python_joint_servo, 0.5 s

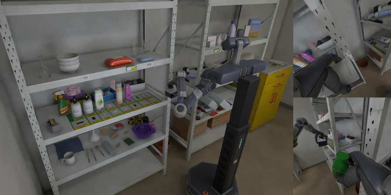R joints 73 41 -58 109 103 -91 -2, 366 -150 162, -33 64 -69, 75 63 22, 29, tips 16 26 124, 24 70 125, 6 70 125, -10 43 56, -22 42 51. L joints 86 62 -59 129 72 -94 31, 378 282 161, 0 -18 -98, -100 0 0, 76, tips 15 -2 124, 24 -94 125, 6 -93 126, -10 -42 60, -22 -40 55. Torso joints 748. Base. Camera -844 1359 942, 74 -48 -47, -54 -84 0
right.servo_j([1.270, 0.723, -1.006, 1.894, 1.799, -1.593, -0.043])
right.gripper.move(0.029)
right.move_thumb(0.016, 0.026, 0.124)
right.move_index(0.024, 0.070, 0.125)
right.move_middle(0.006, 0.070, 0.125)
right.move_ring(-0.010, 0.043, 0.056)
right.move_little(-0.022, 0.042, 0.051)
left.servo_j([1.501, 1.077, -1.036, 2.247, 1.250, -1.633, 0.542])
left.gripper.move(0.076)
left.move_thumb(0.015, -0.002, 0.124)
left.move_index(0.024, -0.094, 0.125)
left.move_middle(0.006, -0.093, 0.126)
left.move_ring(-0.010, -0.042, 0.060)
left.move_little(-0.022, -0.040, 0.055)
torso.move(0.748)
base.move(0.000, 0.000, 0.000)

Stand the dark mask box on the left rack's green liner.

right.servo_j([1.273, 0.723, -1.005, 1.892, 1.803, -1.596, -0.045])
right.gripper.move(0.014)
right.move_thumb(0.019, 0.050, 0.116)
right.move_index(0.022, 0.056, 0.121)
right.move_middle(0.006, 0.059, 0.122)
right.move_little(-0.021, 0.042, 0.051)
left.servo_j([1.498, 1.081, -1.034, 2.250, 1.249, -1.635, 0.549])
left.gripper.move(0.061)
left.move_thumb(0.015, -0.007, 0.125)
left.move_index(0.024, -0.090, 0.126)
left.move_middle(0.006, -0.090, 0.125)
left.move_little(-0.021, -0.041, 0.054)
base.move(-0.002, 0.058, -0.001)
